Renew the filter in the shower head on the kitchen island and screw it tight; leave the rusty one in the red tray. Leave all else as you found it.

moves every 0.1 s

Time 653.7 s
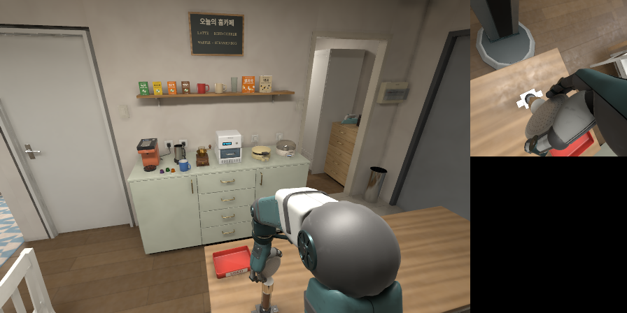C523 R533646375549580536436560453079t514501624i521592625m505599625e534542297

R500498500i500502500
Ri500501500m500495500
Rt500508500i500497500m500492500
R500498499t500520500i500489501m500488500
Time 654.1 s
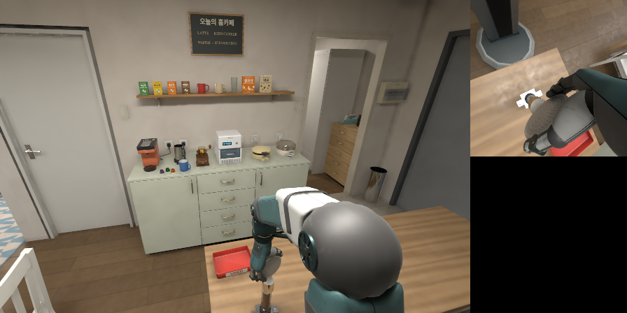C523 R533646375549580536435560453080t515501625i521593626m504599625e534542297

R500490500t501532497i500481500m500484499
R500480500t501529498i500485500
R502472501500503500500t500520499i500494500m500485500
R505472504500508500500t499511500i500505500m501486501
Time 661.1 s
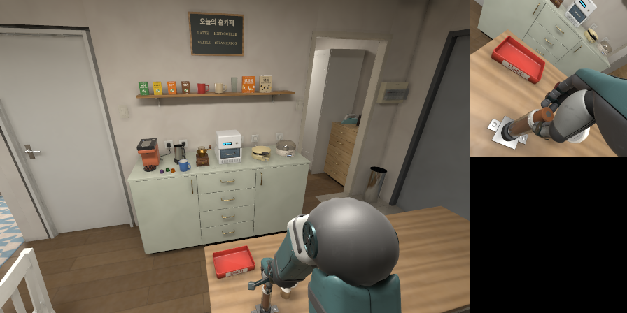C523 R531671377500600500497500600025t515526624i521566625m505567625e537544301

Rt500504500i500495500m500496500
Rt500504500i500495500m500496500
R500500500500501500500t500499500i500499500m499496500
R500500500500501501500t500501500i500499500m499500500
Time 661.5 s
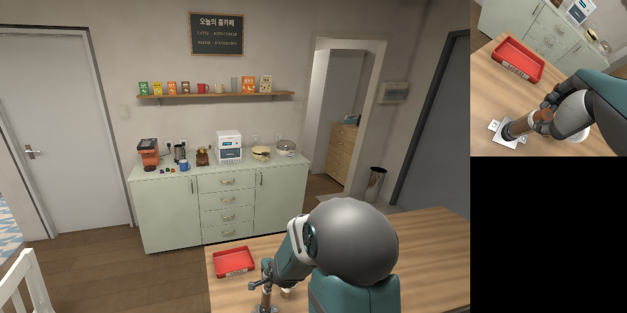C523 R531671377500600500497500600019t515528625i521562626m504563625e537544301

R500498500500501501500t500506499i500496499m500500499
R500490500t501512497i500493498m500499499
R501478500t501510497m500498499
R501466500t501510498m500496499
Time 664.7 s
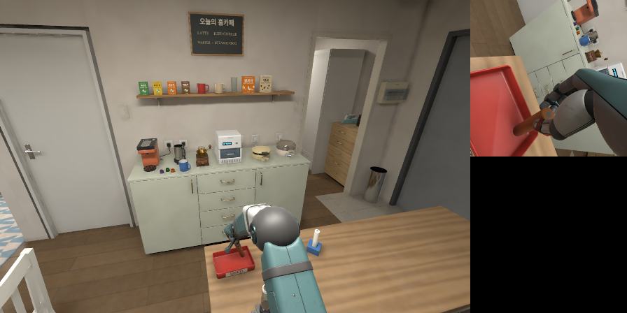C523 R503682434525595518443500582017t516530624i521561625m504562625e523574337

R483515484500496500500i500495499
R483517487500496500500t500507498
R485519488500497500500
R488522491500498500500
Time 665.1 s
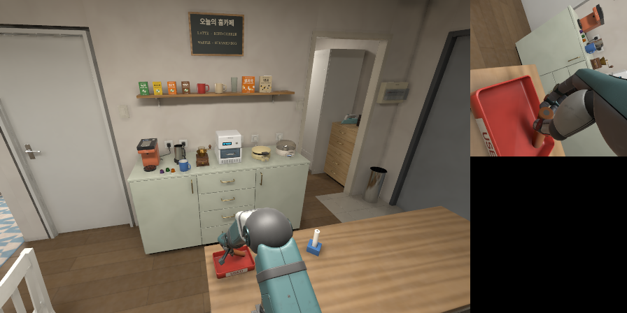C523 R496689428525595520439499579017t516529624i521561626m504562625e519575338

R492525494
R495524497
R497522498500500500500
R499518499
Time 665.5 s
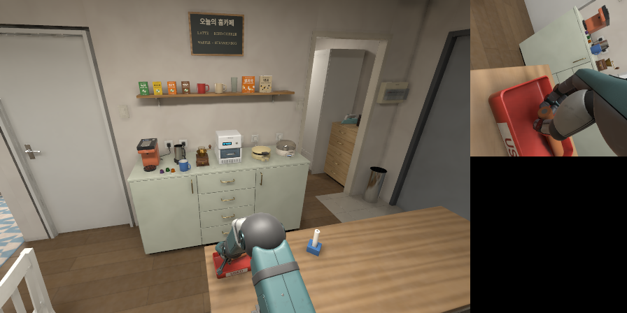C523 R494699426524595519438500578017t516529624i521560626m504563625e517581341

R499514500500500500500
R500508500
hold
hold
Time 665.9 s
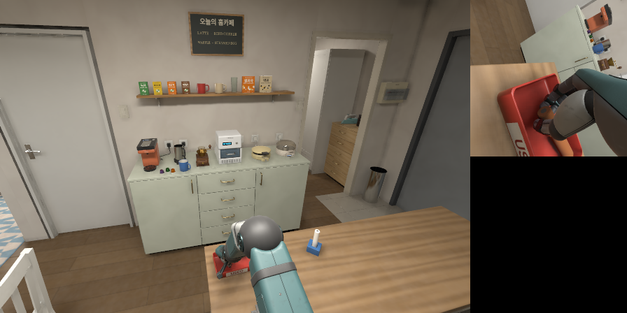C523 R494703426524595520438500578017t516529624i521560626m504563625e517584342

hold
Rt500503499i500498499m500499500
R499499500t501500500i500500501m500499500
R499498500t500498500i500502500m500502500
R500496500t500496500i500504500m500504500
R500488500t499490500i500514499m500511500
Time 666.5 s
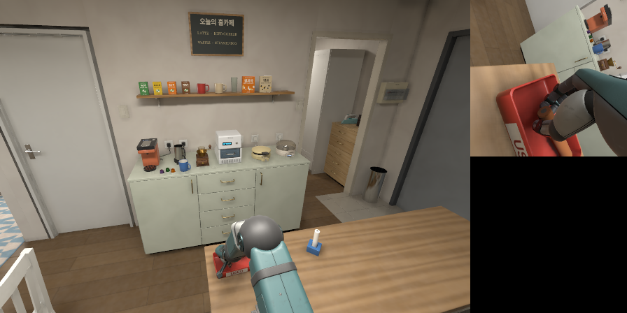C523 R493702426524595519438500578021t516527624i521562626m504565625e517583342

R500479500t499488500i500516499m500513500
R501469500t499491500i500512500
R503463500500501500500t500496500
R511462502499503501500t500499500
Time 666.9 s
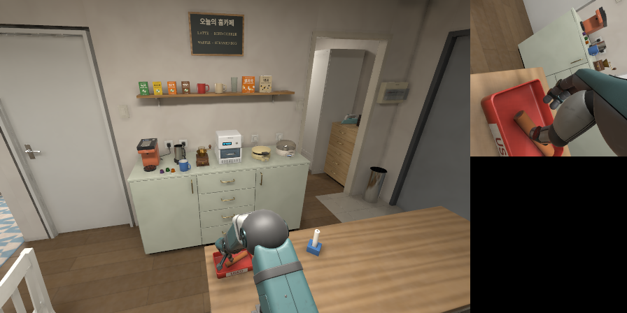C523 R494690426524595520438499579046t515516624i521577625m504577625e519575337

R522465505499506502500
R535474509498510503500
R546483512498513504500
R552488513498515504500
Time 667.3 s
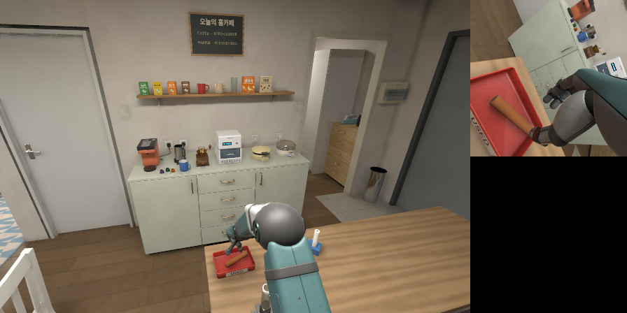C523 R505679429523596515448499585046t515516624i521578626m504577625e526568334

R554490513498515504500
R555490513499515504500
R555491513499515504500
R555491512499514504500
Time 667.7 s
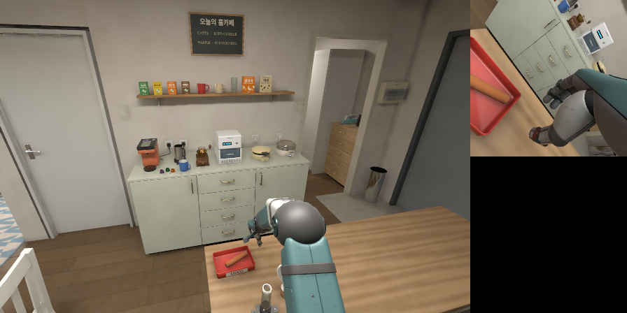C523 R530674434519598507471499596046t515516624i521578626m504577625e535568335

R555491512499514504500
R555491512500514504500
R555491512500514504500
R555491512500514504500
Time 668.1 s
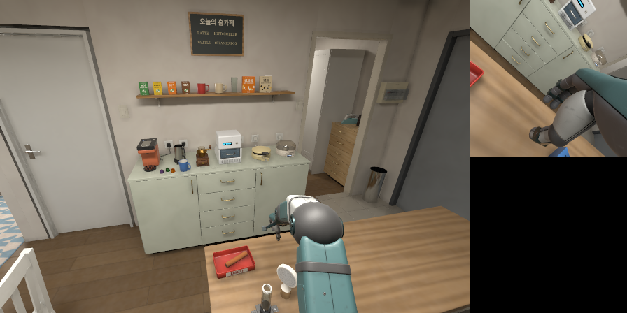C523 R553670440513599503493498600046t515516624i521578626m504577625e545570336

R555491512500514504500
R555491512500514504500
R555491512500514504500
R555491512500513504500
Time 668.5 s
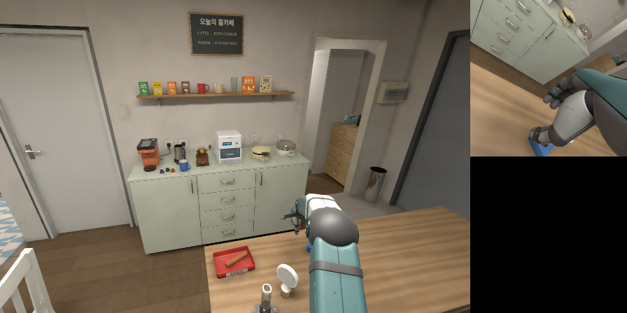C523 R574667444508600500512499599046t515516624i521578626m504577625e554576338

R555491511501513504500
R553492511501512504500
R548496510501511503500
R533505506501507502500
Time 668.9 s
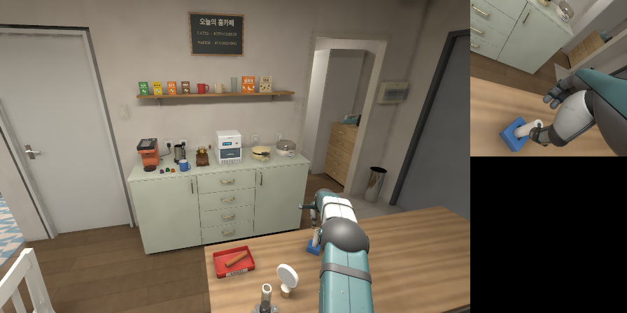C523 R598663450501600500532500595046t515516624i521578626m504577625e564586342

R517513503500504501500
R507510501
hold
hold
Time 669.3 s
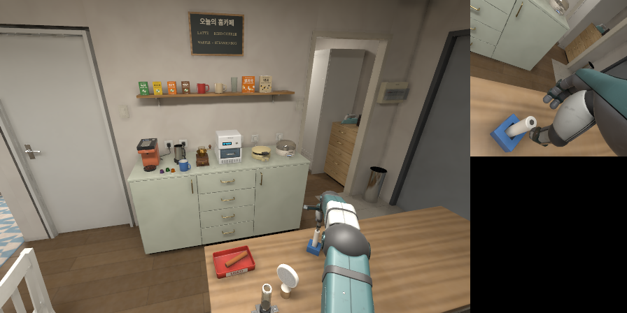C523 R603667451500600499536501593046t515516624i521578626m504577625e566590343

hold
R500508500t500505500i500494500m500496500
R500517500501500500500
R500523499t500505500i500494500m500496500
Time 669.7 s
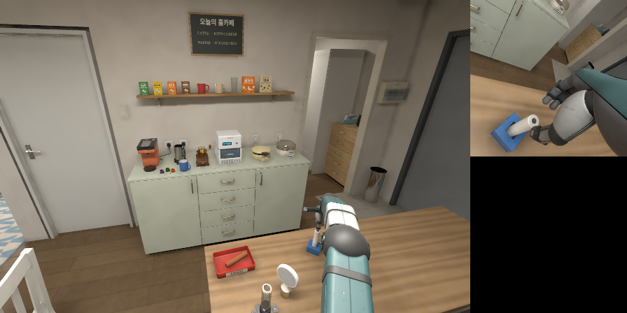C523 R603671451500600500536500593040t515519624i521573626m504575625e566592343

R500522499t500504500i500494500m500496500
R500519500t500504500i500494500m500496500
R500516500t500504500i500494500m500496500
R500510500t500504500i500494500m500496500
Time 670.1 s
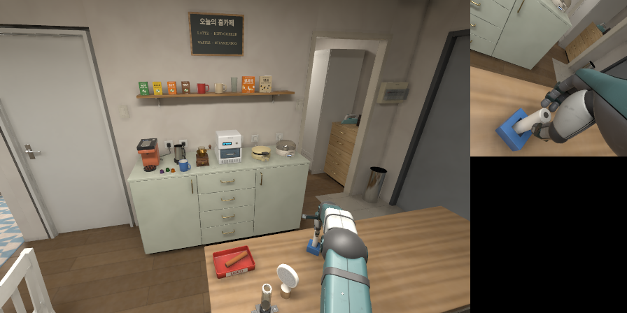C523 R603679450500600500536500593030t515524624i521567626m504570625e567595345

Rt500504500i500494500m500496500
Rt500504500i500494500m500496500
Rt500504500i500494499m500496500
Rt499500500i500498499m500496500
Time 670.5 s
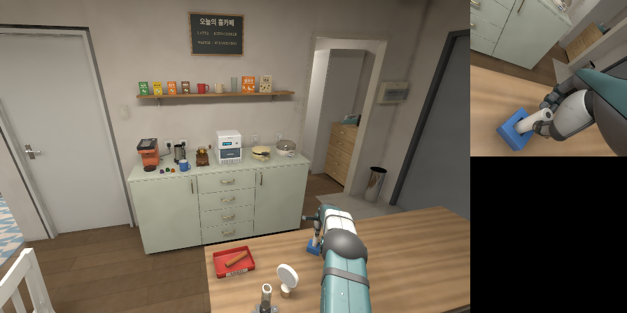C523 R603680450500600500536500593021t515527625i521561626m504565625e567596345

Rt500499500m500496501
R500498500500501501500m500496501
R500489500m500495500
R500478500i500501500m500494499
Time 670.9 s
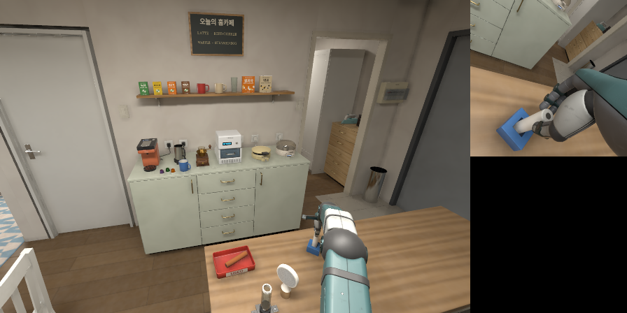C523 R603679450499600500537500593020t515525625i521560625m504561626e567595345

R499468499500499499500m500496499
R497463497t500510498i499497499m500498499
R491460491500499500500t501518495i499491497m501497498
R483462483500498500500t501523493i499488496m501494497
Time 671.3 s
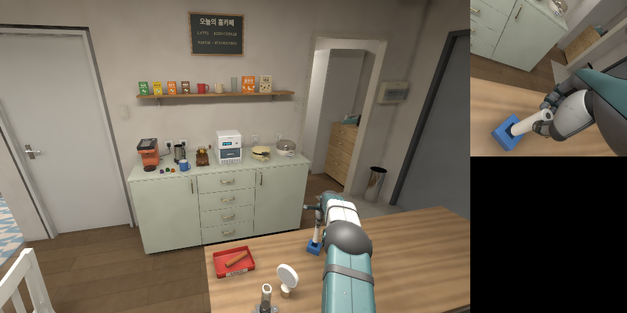C523 R601663449500600501535500594017t516528624i521560625m504560626e565585341

R474469473500497500500t501520494m501492496
R467477466499497500500m500491496
R463482463499496500500
R462484462499496500500
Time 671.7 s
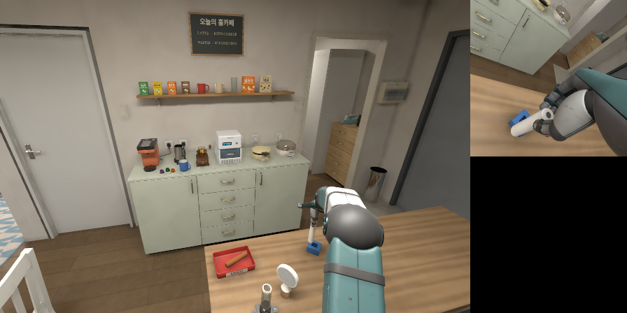C523 R588652435501600501531499595016t516529624i521559625m504560626e557565329

R462484461499496500500
R461485462499496500500
R461486462499495500500
R461486462499495500500
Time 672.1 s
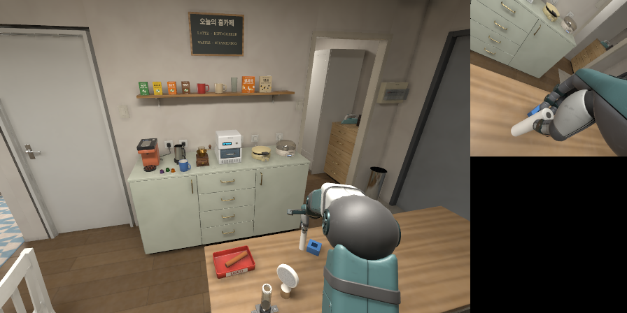C523 R572645418501600501524499597016t516529624i521559625m503560626e549551314

R461487461499495501500
R460488461499494501500
R460489462499493500500
R460491461499493500500
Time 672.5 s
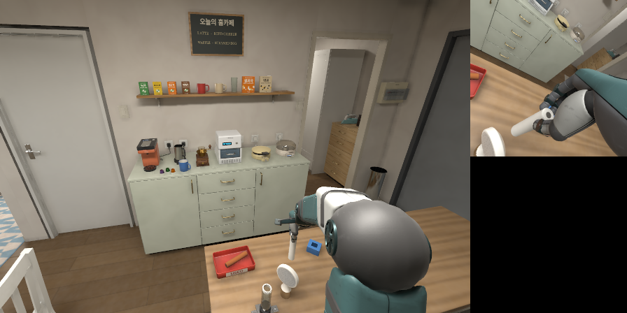C523 R555640401501600501515499599016t516529624i521559625m503560626e542542297

R459496461499493501500t500519494i500489496
R459500461499492501500
R460505462499491500500
R463508465499491500500
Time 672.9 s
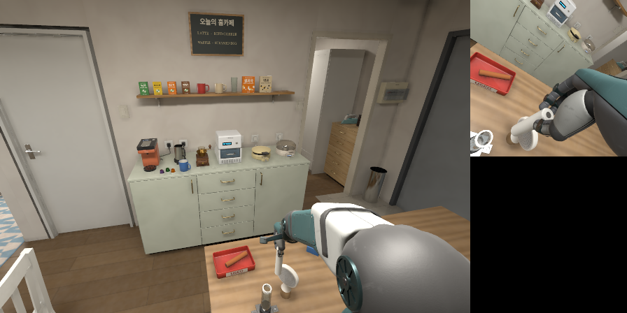C523 R539640384501600501503499600016t516529624i522559625m503560626e538538281

R472512476499494501500
R483515487500496501500
R491511495t499516496i499491497m501493497
Rt499513497i499493498
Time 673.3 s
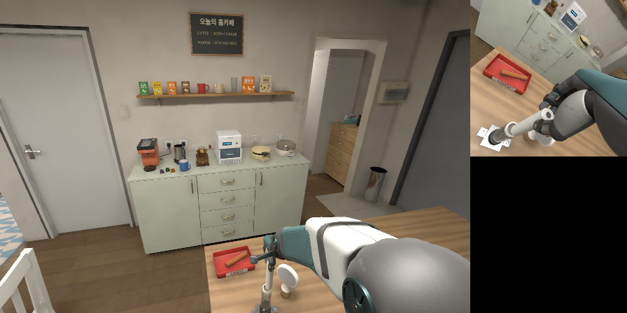C523 R531645377500600501497499600016t515529624i522559625m504560626e538538278

hold
Rm500494497
hold
hold
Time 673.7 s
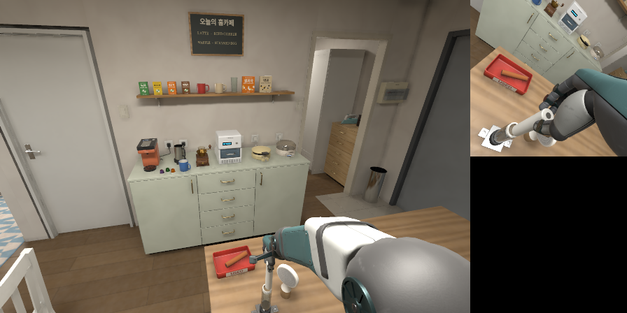C523 R531645377500600501497499600016t514528625i522559625m504560625e538538278

R499501501
R497502502
R498503502
R499504501
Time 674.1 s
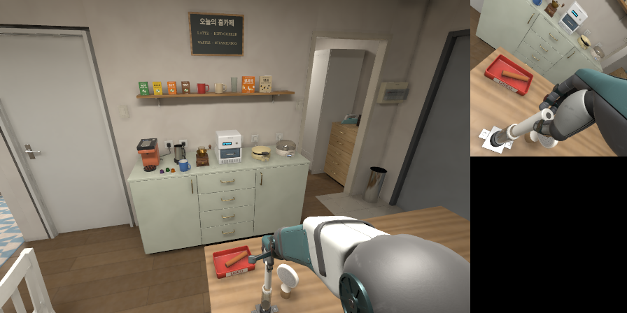C523 R530646377500600501497499600016t514528625i522559625m503560625e537538279

R500504499
R500504499
R500505500
R500505500t501514496m501494498
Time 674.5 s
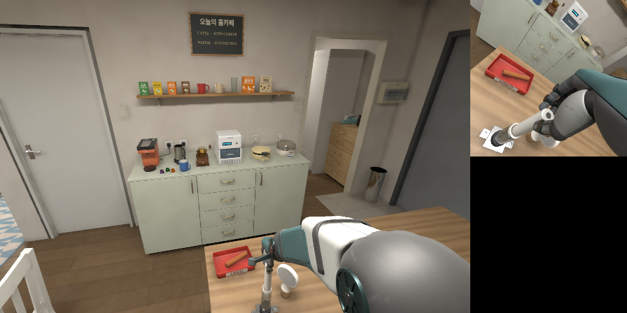C523 R530648377500600501496499600016t514528625i522559625m503560625e537538281

R500503500
R500501500
hold
hold
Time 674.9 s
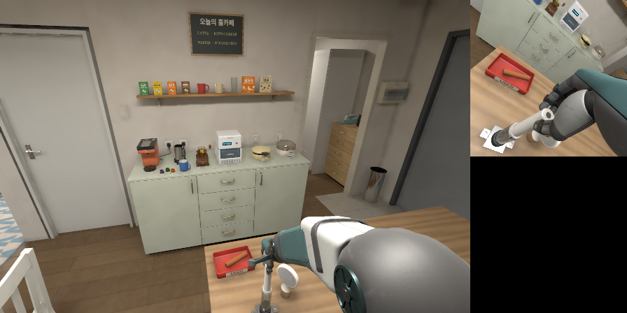C523 R530648377500600501496499600016t515528624i522559625m504560626e537538282

R500510500
R501521500
R501528501
R501530502
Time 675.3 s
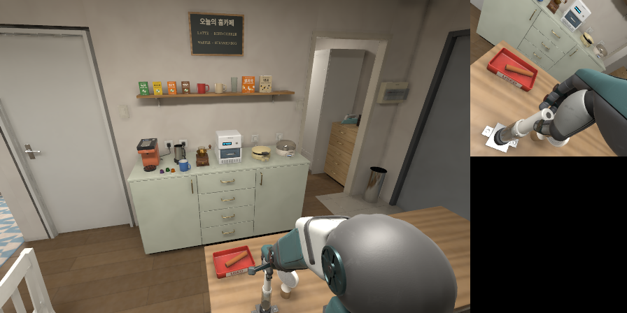C523 R530658377500600501497499600016t515528624i522559625m504560626e537539288

R501531501
R500530500
R500522500
R500514499
